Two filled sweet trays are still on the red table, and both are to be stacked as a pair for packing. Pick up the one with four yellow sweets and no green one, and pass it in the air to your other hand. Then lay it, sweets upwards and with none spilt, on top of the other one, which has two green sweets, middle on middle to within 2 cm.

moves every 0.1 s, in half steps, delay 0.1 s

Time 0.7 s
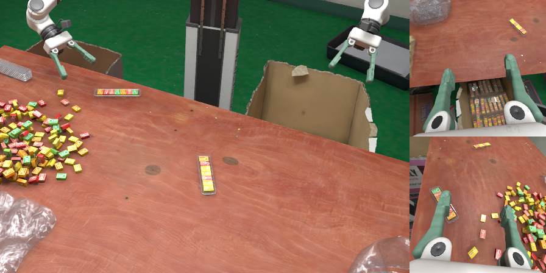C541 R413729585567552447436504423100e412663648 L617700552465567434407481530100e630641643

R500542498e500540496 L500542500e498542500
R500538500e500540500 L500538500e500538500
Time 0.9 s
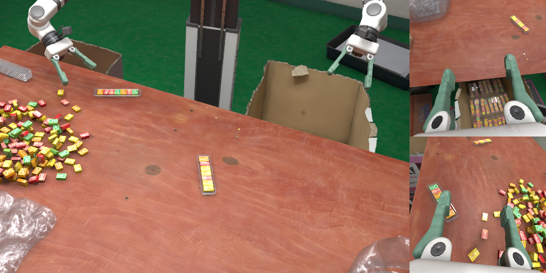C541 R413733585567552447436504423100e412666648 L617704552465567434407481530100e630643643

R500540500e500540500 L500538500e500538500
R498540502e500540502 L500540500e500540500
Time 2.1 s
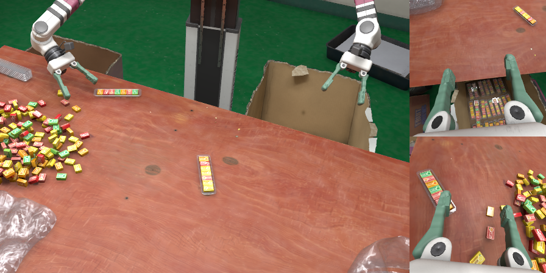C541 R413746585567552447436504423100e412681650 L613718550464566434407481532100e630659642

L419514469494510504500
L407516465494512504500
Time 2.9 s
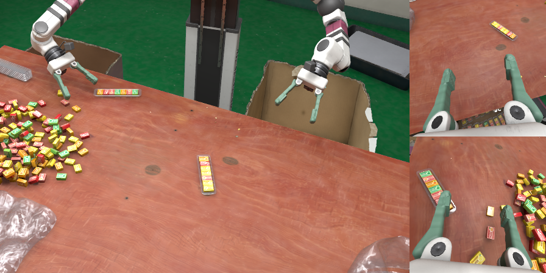C541 R413746585567553447436504423100e412681649 L576725537454560435413482546100e614681631

L409520469500506498496
L411522469500504496500
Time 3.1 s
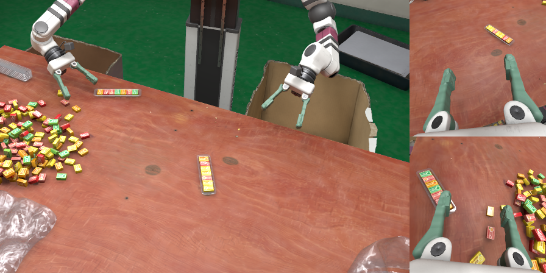C541 R413746585567553447436504423100e412681649 L566727533452560436414483548097e607686627

L411524469500504494500
L411524469502504494500
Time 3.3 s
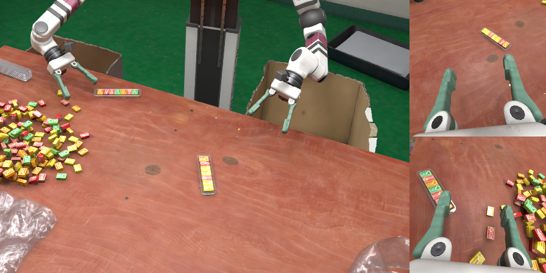C541 R413746584567553447436504423100e412681649 L553730528453561436414485550096e596692621

L413526467502502492497
L413528467504500490500
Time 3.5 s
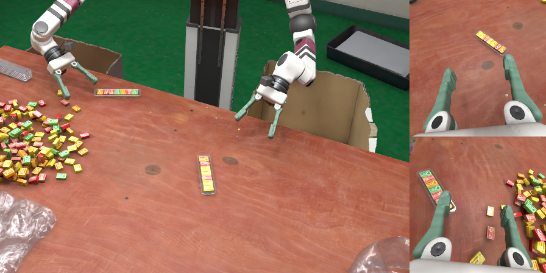C541 R413746585567553447436504423100e412681649 L543733525454563437414487550093e587695616

L413530469504500488500
L415534469504500488500
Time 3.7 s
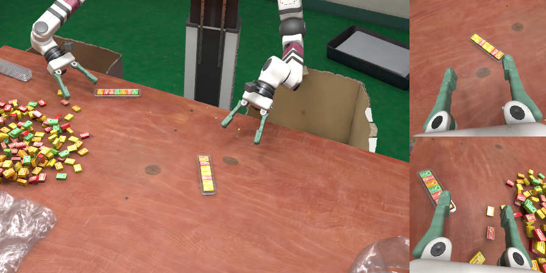C541 R413746584567553447436504423100e412681649 L536736522456565438414489550093e583696614

L419538471506500486500
L427538474507498484500
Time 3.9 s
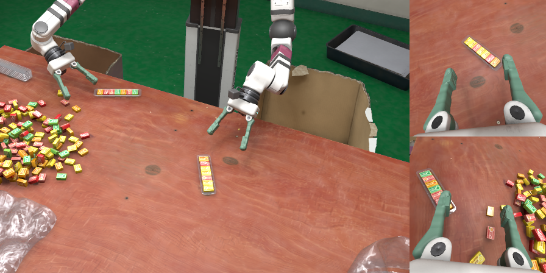C541 R413746585567553447436504423100e412681649 L524741518460569440413493549093e570695606

L435536476504498486500
L454528485504498490500
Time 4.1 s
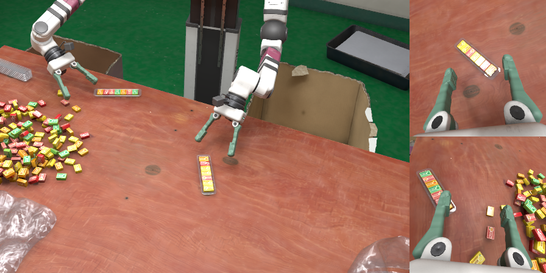C541 R413746584567553447436504423100e412681649 L517745515465572440413497549093e563693601

L474518491502500492500
L490508496
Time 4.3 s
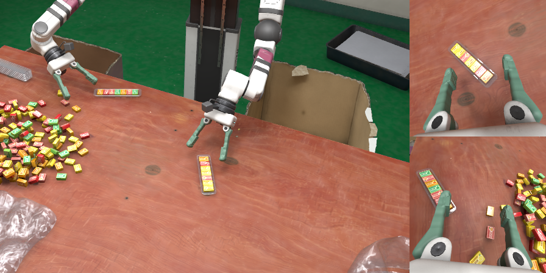C541 R412746584567552447436504423100e412681649 L514747514467574441412499548093e561692599

L500502500
hold
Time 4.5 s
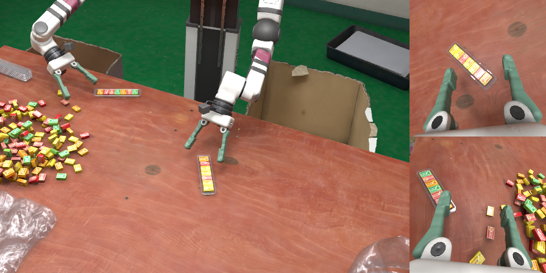C541 R413746584567552447436504423100e412681649 L513748514467574441413500549093e559692597

hold
L500512496502498500500
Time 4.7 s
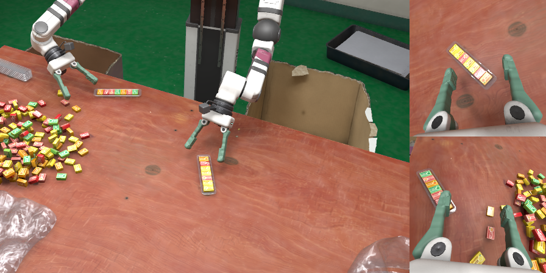C541 R413746585567552447436504423100e412681649 L513748514467574441413500549093e559692598

L500524492
L502532490
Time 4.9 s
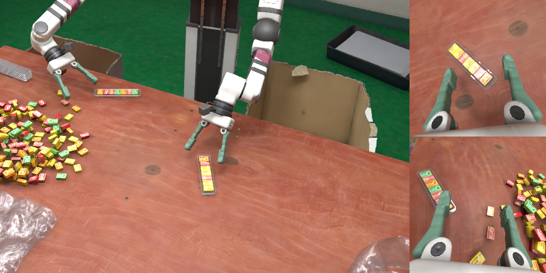C541 R413746585567552447436504423100e412681649 L513749513468574441412500548093e559691597

L502536490
L502530494
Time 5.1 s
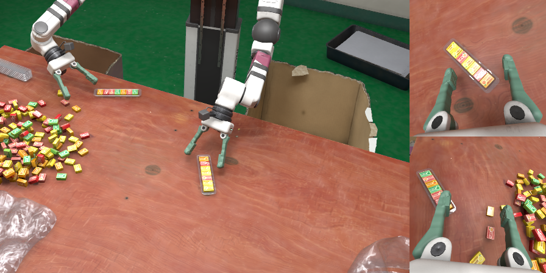C541 R413746584567552447436504423100e412681649 L513754512468575442412499548093e558688592

L502518496
L508508498
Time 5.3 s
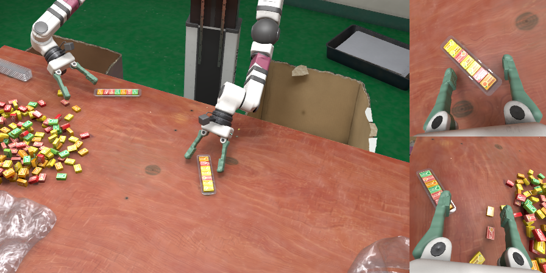C541 R413746584567552447436504423100e412681649 L514756511468575442412499548093e557688591

L516502499500500498497
L526500495
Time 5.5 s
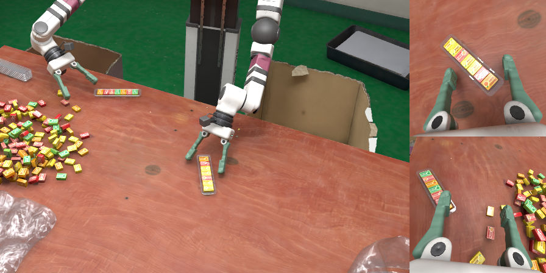C541 R413746585567552447436504423100e412681649 L515757511468575442412500548093e558687590

L534500493500500500489
L538502491
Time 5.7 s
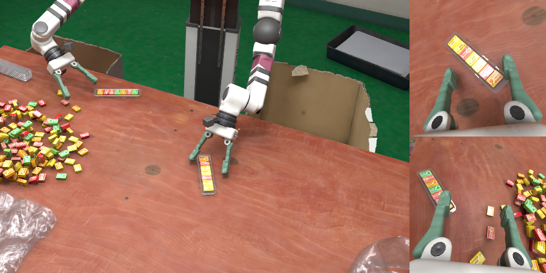C541 R413746585567552447436504423100e412681649 L519757510468575442412500548093e560687590

L540500491500500500480
L538500491
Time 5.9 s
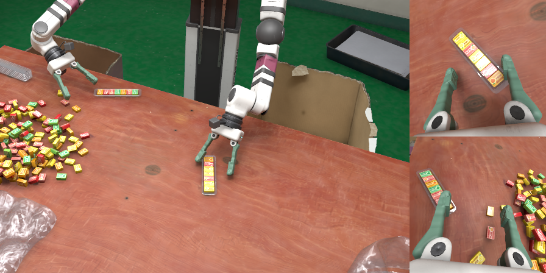C541 R413746585567552447436504423100e412681649 L523757509468575442412500548082e562687590

L538500491500498500483
L534500491
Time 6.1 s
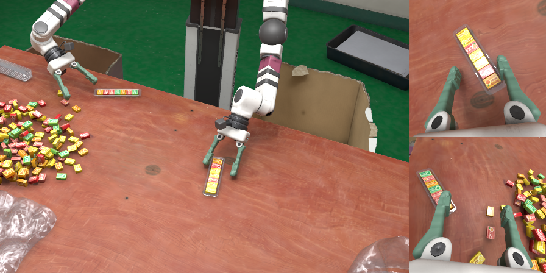C541 R413746585567552447436504423100e412681649 L526757509468575442412500548071e563687590

L530500493500500500488
L520500495
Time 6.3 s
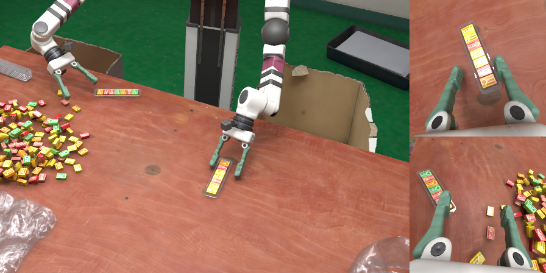C541 R413746584567552447436504423100e412681649 L531757507468575442412500548061e566687589

L512500498
L506500498
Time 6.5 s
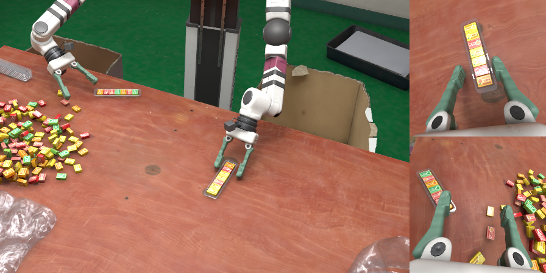C541 R413746584567552447436504423100e412681649 L532757507468575442412500548055e566687589

hold
hold
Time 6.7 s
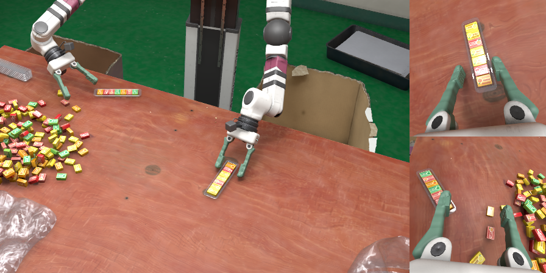C541 R413746585567552447436504423100e412681649 L533757507468575442412500547055e566687589

hold
L492500496498496500500
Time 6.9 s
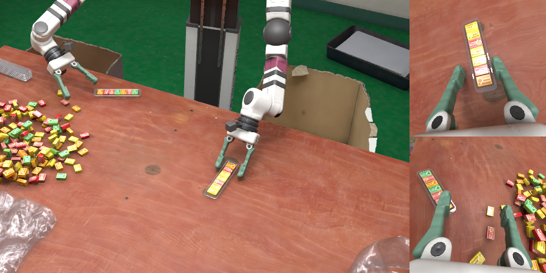C541 R413746585567552447436504423100e412681649 L533757507468575442412500547055e566687589

L486498494498494500500
L488500494
